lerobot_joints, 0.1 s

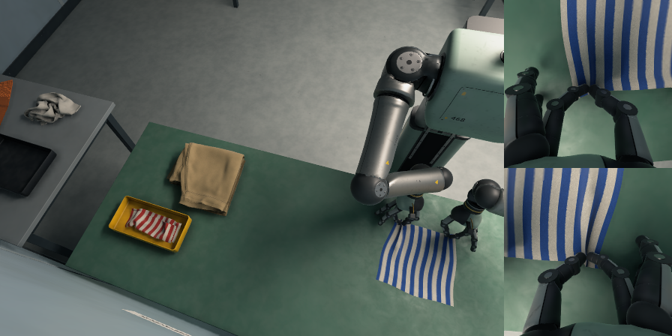R joints 72 6 -128 124 -80 -58 -61, 305 -59 23, 39 5 -92, 13 -99 0, 0, tips 0 -12 146, 23 77 145, 0 5 148, -23 88 141. L joints 63 26 -119 129 -76 -67 -82, 300 115 22, 39 -6 -92, -12 -99 1, 0, tips 0 10 145, 23 -79 145, 0 -5 148, -23 -81 144. Torso joints 822. Base. Camera 844 -341 1280, -41 -24 -88, -34 93 -10
{"right_j1.pos": 71.7, "right_j2.pos": 5.7, "right_j3.pos": -127.5, "right_j4.pos": 123.8, "right_j5.pos": -79.9, "right_j6.pos": -58.0, "right_j7.pos": -61.0, "right_grip.pos": 0, "right_thumb_x.pos": 0.0, "right_thumb_y.pos": -11.7, "right_thumb_z.pos": 145.9, "right_index_x.pos": 23.0, "right_index_y.pos": 77.0, "right_index_z.pos": 145.1, "right_middle_x.pos": 0.0, "right_middle_y.pos": 5.2, "right_middle_z.pos": 147.8, "right_ring_x.pos": -23.0, "right_ring_y.pos": 88.2, "right_ring_z.pos": 140.6, "left_j1.pos": 63.1, "left_j2.pos": 26.1, "left_j3.pos": -119.3, "left_j4.pos": 128.8, "left_j5.pos": -76.1, "left_j6.pos": -67.3, "left_j7.pos": -81.7, "left_grip.pos": 0, "left_thumb_x.pos": 0.0, "left_thumb_y.pos": 10.0, "left_thumb_z.pos": 145.1, "left_index_x.pos": 23.0, "left_index_y.pos": -79.3, "left_index_z.pos": 144.8, "left_middle_x.pos": 0.0, "left_middle_y.pos": -5.1, "left_middle_z.pos": 147.6, "left_ring_x.pos": -23.0, "left_ring_y.pos": -80.8, "left_ring_z.pos": 144.0, "t1.pos": 821.6, "forward.pos": 0.0, "left.pos": 0.0, "turn_left.pos": 0.0}

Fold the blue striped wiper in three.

{"right_j1.pos": 72.3, "right_j2.pos": 3.2, "right_j3.pos": -129.3, "right_j4.pos": 124.3, "right_j5.pos": -81.2, "right_j6.pos": -57.4, "right_j7.pos": -56.4, "right_grip.pos": 0, "right_thumb_x.pos": 0.0, "right_thumb_y.pos": 4.6, "right_thumb_z.pos": 138.7, "right_index_x.pos": 23.0, "right_index_y.pos": 77.1, "right_index_z.pos": 145.0, "right_middle_x.pos": 0.0, "right_middle_y.pos": -19.0, "right_middle_z.pos": 134.5, "right_ring_x.pos": -23.0, "right_ring_y.pos": 88.7, "right_ring_z.pos": 140.3, "left_j1.pos": 63.2, "left_j2.pos": 23.4, "left_j3.pos": -121.0, "left_j4.pos": 128.9, "left_j5.pos": -80.2, "left_j6.pos": -67.8, "left_j7.pos": -74.9, "left_grip.pos": 0, "left_thumb_x.pos": 0.0, "left_thumb_y.pos": -8.0, "left_thumb_z.pos": 136.1, "left_index_x.pos": 23.0, "left_index_y.pos": -78.4, "left_index_z.pos": 145.0, "left_middle_x.pos": 0.0, "left_middle_y.pos": 22.9, "left_middle_z.pos": 130.6, "left_ring_x.pos": -23.0, "left_ring_y.pos": -79.0, "left_ring_z.pos": 144.9, "t1.pos": 821.2, "forward.pos": 0.0, "left.pos": 0.0, "turn_left.pos": 0.0}
